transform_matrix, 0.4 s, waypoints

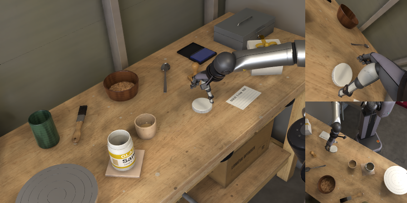R 268 -578 947, 0 0 -100, 50 -87 0, 81, tips 13 -14 101, 17 93 102, 3 94 103, -10 94 100. Camera 419 375 1724, 2 -77 -64, -100 4 -9
matrix: 0.868 0.497 0.001 0.268 0.497 -0.868 0.001 -0.578 0.001 0.000 -1.000 0.947; gripper: 0.081; thumb: 0.013 -0.014 0.101; index: 0.017 0.093 0.102; middle: 0.003 0.094 0.103; ring: -0.010 0.094 0.100

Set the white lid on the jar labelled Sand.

matrix: 0.868 0.497 0.001 0.268 0.497 -0.868 0.001 -0.578 0.001 0.000 -1.000 0.923
